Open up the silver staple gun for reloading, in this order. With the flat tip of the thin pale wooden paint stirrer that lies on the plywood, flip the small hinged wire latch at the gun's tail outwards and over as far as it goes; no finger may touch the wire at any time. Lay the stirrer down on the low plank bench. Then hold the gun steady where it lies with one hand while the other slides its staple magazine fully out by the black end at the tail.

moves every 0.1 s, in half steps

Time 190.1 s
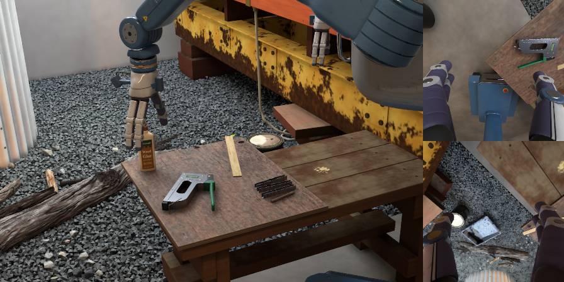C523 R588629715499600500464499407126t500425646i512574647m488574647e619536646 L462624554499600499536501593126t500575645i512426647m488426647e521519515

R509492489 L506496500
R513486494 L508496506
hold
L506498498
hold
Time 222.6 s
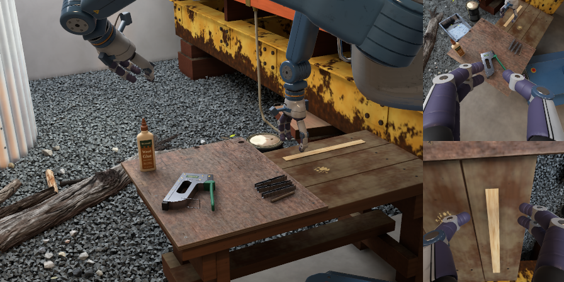C523 R559682663500600500460500592090t500447646i512554646m488554646e580548638 L459593565539574555582499443030t500524646i512477647m488477647e507518497

Rt500480500
Rt500488498i500510499m500510499
hold
hold
Rm500502500
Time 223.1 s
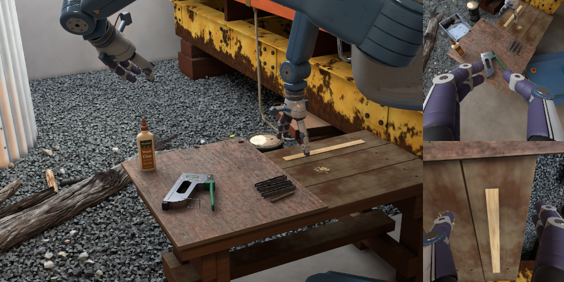C523 R559682663500600500460500592126t500425645i512573647m488573647e580548638 L459593565539574555582499443030t500524646i512477647m488477647e507518497

R499486498500504500500t500512500i500488500m500488500
R488474496498508501500t500513500m500488500
R472454492495516504500t500512500i500489500m500489500
R456432487491524505500t500508499i500490499m500490499
R444416485489530506500t500506500i500489500m500489500
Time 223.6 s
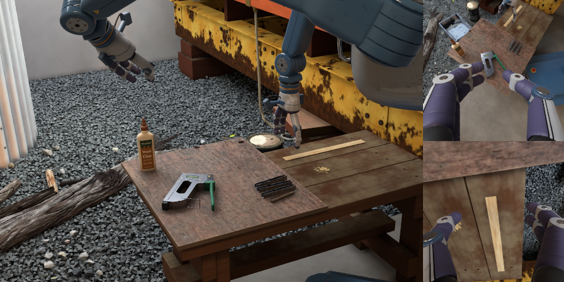C523 R553675662497600497470502595103t500439646i512559647m488560647e581542639 L459593565539574555582499443030t500524646i512477647m488477647e507518497

R441410480489536506500t500506500i500489500m500489500
R441412475489540504500t500506500i500488500m500489500
R444422472490544501500t500507500i500489500m500489500
R447436467491548499500t500508500i500488500m500489500
R449458462492552496500t500508500i500488500m500488500
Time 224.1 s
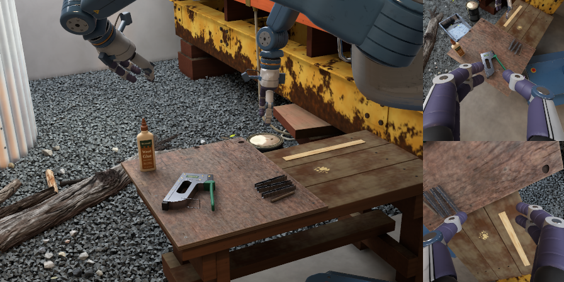C523 R536656656492599490505510599076t500449646i512542647m488543647e581528636 L459593565539574555582499443030t500524646i512477647m488477647e507518497

R454486458494552496500t500509500i500488500m500488500
R455508454496554493500t500509500i500488500m500488500
R458526449497554492500t500509500i500488500m500488500
R456536443497554492500t500511500i500488500m500487500
R456540437497554492500t500512500i500494500m500494500
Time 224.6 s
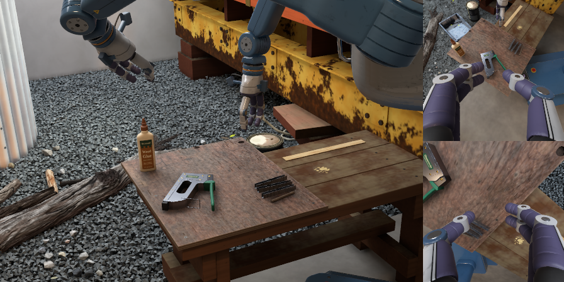C523 R523659644493599490550512586046t500462646i512525647m488525647e565530627 L459593565538574555582499443030t500524646i512477647m488477647e507518497

R453538434497554492500t500512500i500495500m500494500
R448530433497552492500t500512500
R441522431498554494500t500502499i500497499m500497499
R439510432496554495500t500505498i500494498m500494498
R436500435495554497500t500502500i500499500m500498500
